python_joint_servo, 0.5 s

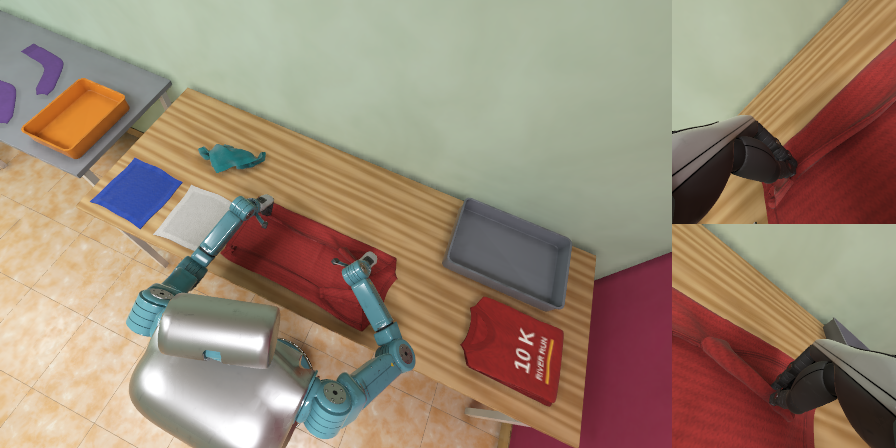R joints 52 32 -61 98 18 -84 72, 547 -180 58, 0 0 -100, 96 -30 0, 0, tips 15 37 125, 21 49 125, 4 48 126. L joints 32 20 -14 90 17 -74 13, 580 269 53, 0 0 -100, -100 0 0, 0, tips 15 -44 124, 21 -49 125, 6 -46 125. Torso joints 322. Base. Camera 77 -178 1296, 43 13 -90, 44 -90 8
right.servo_j([0.904, 0.552, -1.064, 1.714, 0.319, -1.470, 1.252])
right.gripper.move(0.000)
right.move_thumb(0.015, 0.037, 0.125)
right.move_index(0.021, 0.049, 0.125)
right.move_middle(0.004, 0.048, 0.126)
left.servo_j([0.564, 0.348, -0.241, 1.570, 0.293, -1.300, 0.234])
left.gripper.move(0.000)
left.move_thumb(0.015, -0.044, 0.124)
left.move_index(0.021, -0.049, 0.125)
left.move_middle(0.006, -0.046, 0.125)
torso.move(0.322)
base.move(0.000, 0.000, 0.000)

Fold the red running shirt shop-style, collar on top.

right.servo_j([0.876, 0.572, -1.050, 1.752, 0.367, -1.489, 1.246])
right.move_thumb(0.019, 0.069, 0.110)
right.move_index(0.018, 0.029, 0.114)
right.move_middle(0.005, 0.038, 0.120)
left.servo_j([0.545, 0.356, -0.240, 1.591, 0.308, -1.351, 0.237])
left.move_thumb(0.018, -0.073, 0.110)
left.move_index(0.019, -0.029, 0.115)
left.move_middle(0.005, -0.037, 0.120)
